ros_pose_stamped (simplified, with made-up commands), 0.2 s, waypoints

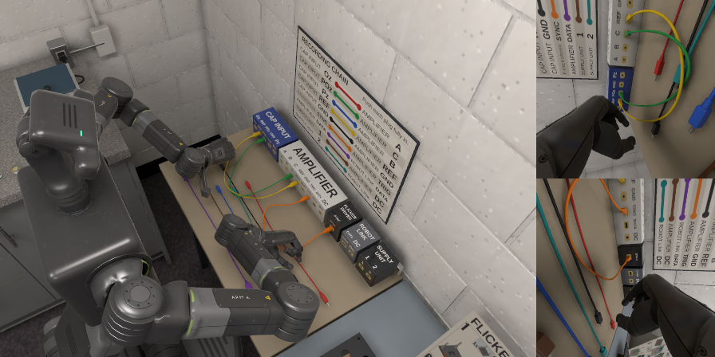R 423 -134 63, 20 -69 -70, 98 20 7, 7, tips 15 31 124, 15 63 125, 7 44 74, -10 40 66, -21 39 59. L 424 329 62, 21 67 -71, -97 21 -8, 10, tips 15 -29 124, 15 -64 125, 7 -44 74, -10 -40 66, -21 -39 60. Base. Camera 80 -592 1209, 30 52 -80, 87 -49 0
right_pose: {position: {x: 0.4234, y: -0.1342, z: 0.0630}, orientation: {x: 0.593, y: 0.707, z: -0.216, w: 0.321}}
right_gripper: {position: 0.0070}
right_thumb: {thumb_x: 0.0149, thumb_y: 0.0311, thumb_z: 0.1239}
right_index: {index_x: 0.0152, index_y: 0.0628, index_z: 0.1253}
right_middle: {middle_x: 0.0067, middle_y: 0.0435, middle_z: 0.0738}
right_ring: {ring_x: -0.0100, ring_y: 0.0402, ring_z: 0.0657}
right_little: {little_x: -0.0212, little_y: 0.0390, little_z: 0.0594}
left_pose: {position: {x: 0.4241, y: 0.3286, z: 0.0617}, orientation: {x: -0.592, y: 0.711, z: 0.207, w: 0.318}}
left_gripper: {position: 0.0098}
left_thumb: {thumb_x: 0.0147, thumb_y: -0.0292, thumb_z: 0.1240}
left_index: {index_x: 0.0150, index_y: -0.0644, index_z: 0.1254}
left_middle: {middle_x: 0.0066, middle_y: -0.0437, middle_z: 0.0741}
left_ring: {ring_x: -0.0096, ring_y: -0.0400, ring_z: 0.0658}
left_little: {little_x: -0.0215, little_y: -0.0388, little_z: 0.0596}
base: {forward: 0.0000, left: 0.0000, turn_left: 0.000}

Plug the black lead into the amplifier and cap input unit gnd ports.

right_pose: {position: {x: 0.4154, y: -0.1495, z: 0.0449}, orientation: {x: 0.646, y: 0.660, z: -0.242, w: 0.299}}
right_gripper: {position: 0.0072}
right_thumb: {thumb_x: 0.0150, thumb_y: 0.0310, thumb_z: 0.1239}
right_index: {index_x: 0.0155, index_y: 0.0628, index_z: 0.1252}
right_middle: {middle_x: 0.0066, middle_y: 0.0435, middle_z: 0.0737}
right_ring: {ring_x: -0.0101, ring_y: 0.0402, ring_z: 0.0659}
right_little: {little_x: -0.0209, little_y: 0.0390, little_z: 0.0594}
left_pose: {position: {x: 0.4167, y: 0.3276, z: 0.0443}, orientation: {x: -0.640, y: 0.665, z: 0.235, w: 0.304}}
left_thumb: {thumb_x: 0.0149, thumb_y: -0.0290, thumb_z: 0.1245}
left_index: {index_x: 0.0149, index_y: -0.0644, index_z: 0.1251}
left_middle: {middle_x: 0.0065, middle_y: -0.0432, middle_z: 0.0735}
left_ring: {ring_x: -0.0096, ring_y: -0.0399, ring_z: 0.0658}
left_little: {little_x: -0.0213, little_y: -0.0388, little_z: 0.0596}
